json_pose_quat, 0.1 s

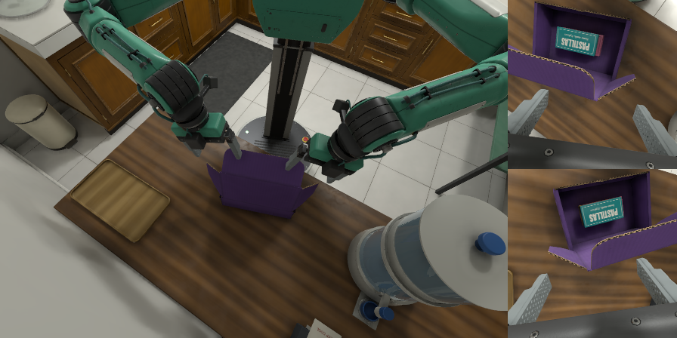R 614 -178 296, 2 28 -96, 7 96 28, 104. L 632 59 294, -2 -27 -96, 4 96 -27, 103. Base. Camera 910 -56 806, -46 -4 -89, -14 99 3
{"right": {"position": [0.614, -0.178, 0.296], "rotation": [0.005, 0.037, 0.989, 0.140], "gripper": 0.104}, "left": {"position": [0.632, 0.059, 0.294], "rotation": [0.008, -0.020, -0.991, 0.136], "gripper": 0.103}, "base": [0.000, 0.000, 0.000]}

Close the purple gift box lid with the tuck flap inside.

{"right": {"position": [0.634, -0.182, 0.270], "rotation": [0.017, 0.091, 0.983, 0.160], "gripper": 0.097}, "left": {"position": [0.653, 0.060, 0.269], "rotation": [-0.005, 0.033, -0.987, 0.157], "gripper": 0.097}}
